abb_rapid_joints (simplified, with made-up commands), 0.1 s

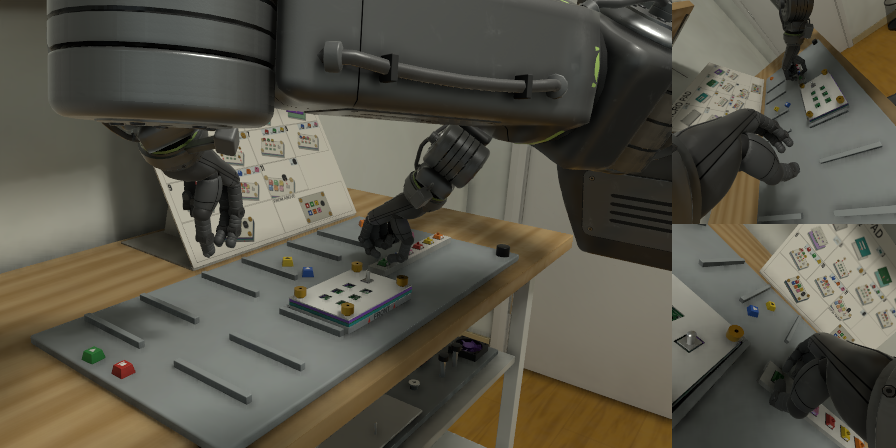R joints 92 34 -120 128 35 -76 110, 433 -81 26, 1 0 -100, 100 0 1, 5, tips 15 27 91, 15 52 91, 5 36 63, -9 34 56, -18 33 50. L joints 115 72 -122 114 118 -50 -43, 446 241 138, 0 0 -100, -33 95 0, 21, tips 13 -23 104, 20 -56 106, 5 -57 105, -9 -34 55, -18 -33 50. Torso joints 669. Base. Camera -41 673 361, 58 -76 -30, -79 -61 3
T_ROB_R: MoveAbsJ [92.3,33.9,-119.6,128.3,34.6,-75.9,109.8], v10, fine, tool0;
T_ROB_R: g_MoveTo 4.7;
T_ROB_R: Set_thumb [14.7,27.0,90.6];
T_ROB_R: Set_index [14.9,52.1,91.3];
T_ROB_R: Set_middle [5.3,36.3,62.7];
T_ROB_R: Set_ring [-8.9,33.5,55.6];
T_ROB_R: Set_little [-18.1,32.7,50.4];
T_ROB_L: MoveAbsJ [115.3,72.3,-121.9,113.8,118.2,-49.9,-42.7], v10, fine, tool0;
T_ROB_L: g_MoveTo 21.2;
T_ROB_L: Set_thumb [12.5,-22.6,104.3];
T_ROB_L: Set_index [20.2,-56.2,105.8];
T_ROB_L: Set_middle [5.0,-56.6,105.4];
T_ROB_L: Set_ring [-8.7,-33.9,55.1];
T_ROB_L: Set_little [-18.0,-33.0,49.9];
Set_torso [668.8];
Set_base [0.0,0.0,0.0];

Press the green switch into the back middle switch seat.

T_ROB_R: MoveAbsJ [92.4,33.9,-119.5,128.3,34.8,-75.9,109.8], v10, fine, tool0;
T_ROB_R: g_MoveTo 3.6;
T_ROB_R: Set_thumb [14.7,29.0,90.6];
T_ROB_R: Set_index [15.2,49.7,91.3];
T_ROB_R: Set_middle [5.2,36.3,63.0];
T_ROB_R: Set_ring [-9.0,33.5,55.6];
T_ROB_R: Set_little [-17.8,32.7,50.5];
T_ROB_L: MoveAbsJ [115.4,72.3,-121.8,113.8,118.3,-50.1,-42.7], v10, fine, tool0;
T_ROB_L: g_MoveTo 21.6;
T_ROB_L: Set_thumb [13.0,-22.5,104.3];
T_ROB_L: Set_middle [5.0,-56.5,105.4];
T_ROB_L: Set_ring [-8.7,-33.9,54.8];
T_ROB_L: Set_little [-17.4,-33.2,49.3];
